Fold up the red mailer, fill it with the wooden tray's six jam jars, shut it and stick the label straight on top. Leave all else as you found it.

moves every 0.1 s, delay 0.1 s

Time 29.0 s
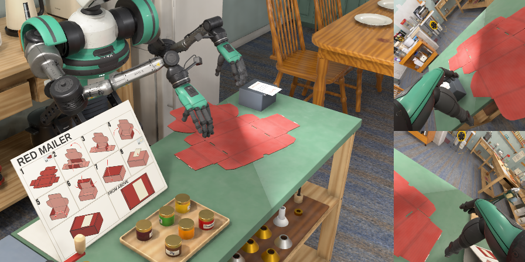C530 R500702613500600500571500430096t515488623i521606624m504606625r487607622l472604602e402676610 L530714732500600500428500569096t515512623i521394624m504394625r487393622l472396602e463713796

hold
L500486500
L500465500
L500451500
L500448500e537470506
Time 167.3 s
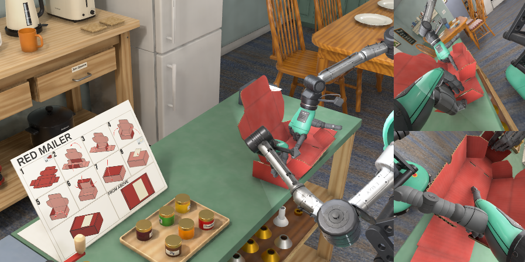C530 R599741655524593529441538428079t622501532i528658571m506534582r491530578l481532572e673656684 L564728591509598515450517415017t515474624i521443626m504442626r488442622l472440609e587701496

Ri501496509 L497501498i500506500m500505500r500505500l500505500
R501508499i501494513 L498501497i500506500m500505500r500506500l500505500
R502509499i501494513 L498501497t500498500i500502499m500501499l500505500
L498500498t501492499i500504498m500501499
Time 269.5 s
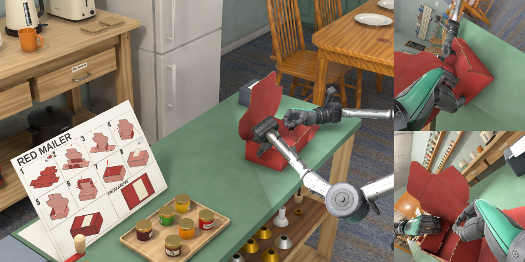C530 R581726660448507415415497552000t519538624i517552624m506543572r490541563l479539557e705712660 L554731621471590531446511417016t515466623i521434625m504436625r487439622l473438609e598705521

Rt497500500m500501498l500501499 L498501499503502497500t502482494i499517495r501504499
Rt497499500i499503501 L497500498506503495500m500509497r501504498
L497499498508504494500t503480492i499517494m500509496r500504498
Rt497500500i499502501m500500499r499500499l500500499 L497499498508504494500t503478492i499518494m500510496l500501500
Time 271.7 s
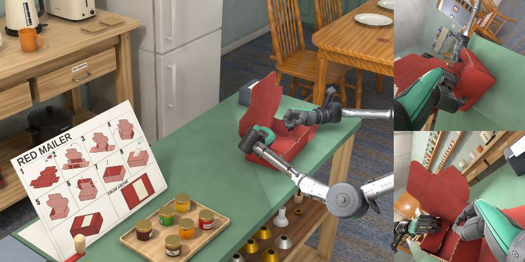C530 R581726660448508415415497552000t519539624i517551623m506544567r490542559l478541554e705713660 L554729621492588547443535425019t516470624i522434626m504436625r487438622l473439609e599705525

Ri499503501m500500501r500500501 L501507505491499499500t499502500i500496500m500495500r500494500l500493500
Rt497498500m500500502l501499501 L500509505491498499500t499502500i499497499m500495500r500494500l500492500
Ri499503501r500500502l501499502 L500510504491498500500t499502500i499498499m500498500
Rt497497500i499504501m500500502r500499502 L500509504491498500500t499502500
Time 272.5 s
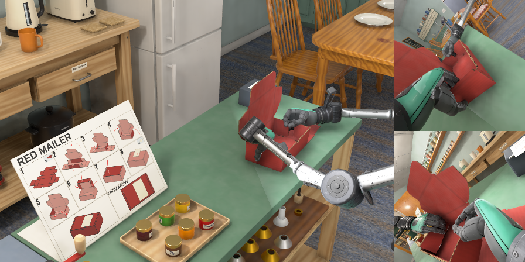C530 R581726660448507415415497552000t519539623i517552624m506544571r490541563l479540557e705712660 L554734623491596527447518417030t515475624i521429625m504431625r487433622l473432609e597700530

Rt497500500i499501500m500500499r500500499l500500499
Rm500500498r500500498 Lt501489497i500503499r500502499
Rt497502499i499500500m500500497r500500497l500500498 L501501502500500500500t501492498m500501499
Rm500500497l500501498 Lt502490497m500502499r500503499
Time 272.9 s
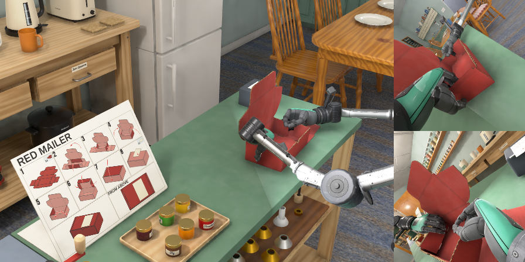C530 R581726660448508415415497552000t518539623i517551624m506544570r490541562l478540556e705713660 L554734623491596526447518417025t515472624i521432625m504432625r487435622l473433609e597700530

Rm500500497r500501498 L500501501499500500500t503480494i500508499m500505499r501503499
Rt497501500i500501500l501500499 Lt504470489i500513497m500507498r501504499
L500501501499500501500m500507498r501504499
L500501501499500501500t504471489i499513496m500508497r500505499l500502500
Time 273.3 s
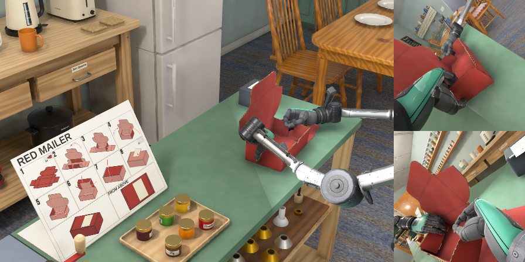C530 R581726660448507415415497552000t518539623i517551623m506544567r490542559l479541554e705713660 L554735622491596525447516417020t515469623i521434624m504434625r488436621l473433609e597700530

Rt497500500 Lm500508497
Ri499502501 L500500502499499500500t504474490r500505498
Rt497499500m500500501r500500501l500500501 L500500502499499501500r500506498
Ri499503501m500500502 L500500502499500501500
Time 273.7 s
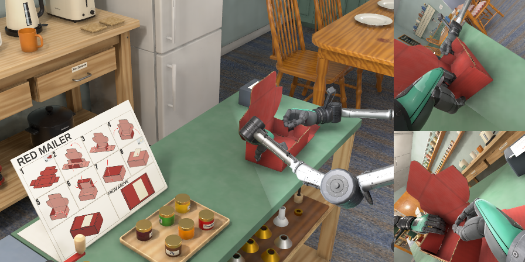C530 R581726660448507415415497552000t518539624i517552624m506544567r490542559l479540554e705713660 L553735622489597523448514416016t514467623i521435624m504435625r487436621l473435609e596700530

Rt497498500i499503501r500499502 L500501502
Rt497497500i499504501m500500502l500499502 L500501502499500500500i500512496
Rm500500502r500499502 L500500502499499501500t505476490
Rm500500503r500500502 L500500502
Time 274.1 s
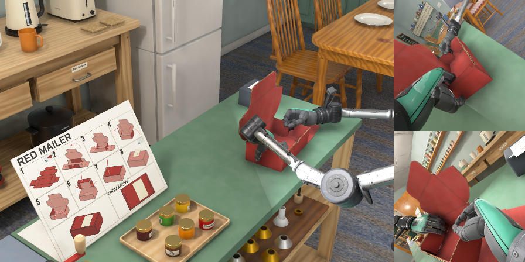C530 R581726660448507415415497552000t518539623i517552624m506544569r490541561l478540556e705712660 L553735621488597521447512416015t514466623i521436624m504436624r487437621l473435609e596700530

Rt497496501l501500501 L500501502499499500500
Rm500500502r500500502l501500501
L499501501499500501500
Rl500500501 L499501501499500501500
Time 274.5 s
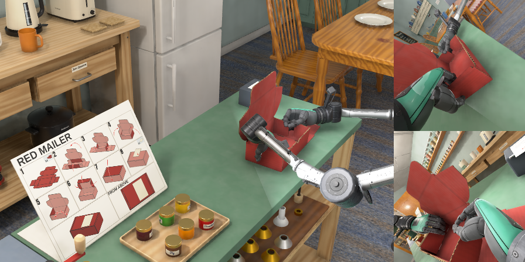C530 R581726660448507415415497552000t518538624i517552624m506544571r490541564l479539557e705712660 L553735621487597519448510415014t514465622i521436624m504436624r487437621l473435609e596699530

Ri499505501 L499501501499499501500r501506498
Rm500500501 L500500501499499500500t505476490i499514496m500509497l500502500
hold
Ll500502500
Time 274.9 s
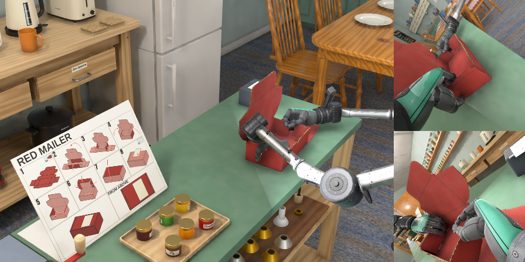C530 R581726660448507415415497552000t518538624i517551624m506544572r490541564l479539558e705712660 L553735621486597517448508415012t514464622i521437624m504437624r487437621l473436609e596699530

Rt497498500i499504501
Rm500500499r500500499
Rl500500499 L499501501501500501500
Rt497498500i499503501 L500501501504500506500e501505487
Rt497499500m500500499r499500499 L501501500507499510500
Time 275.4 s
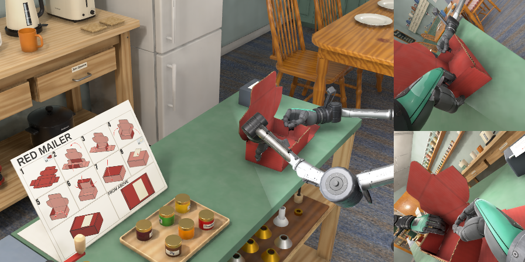C530 R581726660448507415415497552000t518539623i517551624m506544572r491541564l479539557e705712660 L553735621484597518448508415012t514464622i520437624m504437624r488438621l473437609e596700528

Rm500500498r499500498l500500499 L502501499509500511500
L502501499510500511500
L502501499509500512500
Rt497498500 L502500500508500511500
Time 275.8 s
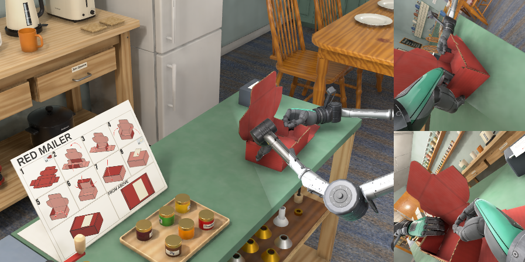C530 R581726660448507415415497552000t518539623i517551624m506544570r490540562l478539556e705712660 L553735621468590530446509416012t514464622i521438624m504438624r488439621l473437609e599706519

Ri499504501 L501500500505500507500
Rr500500501
Rm500500501
Ri499503501
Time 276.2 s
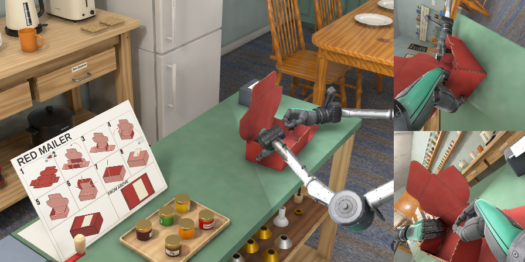C530 R581726660448507415415497552000t518539623i517551624m506544570r490540563l478539556e705712660 L553735621461585535445509417011t515464622i520438624m504438624r488439621l473437609e600707516

Rt497499501r500501500
Rm500500499 L500503501501500500500
Rt497499500 L500507501502500501500
Rt497499500i499503501 L500509501502500502500
Rt497498500i499504501m500500501 L500511501
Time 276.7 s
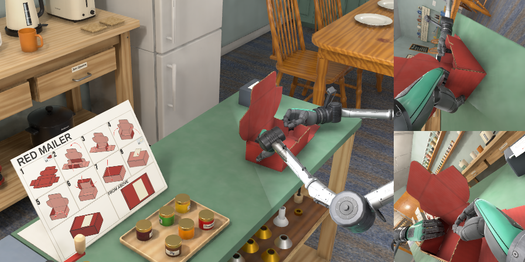C530 R581726660448507415415497552000t518539623i517553624m506544570r490541562l478539556e705712660 L553736621459583537445510417009t514463622i520439624m504439624r488440621l473437609e601708515

Rr500500501l501500501 L500513501501500501500
Rt497496501 L500516501501500501500
Rm500500501 L500518502
Rr500500501l500500501 L500518502500501500500t505477490m501504499r500501500
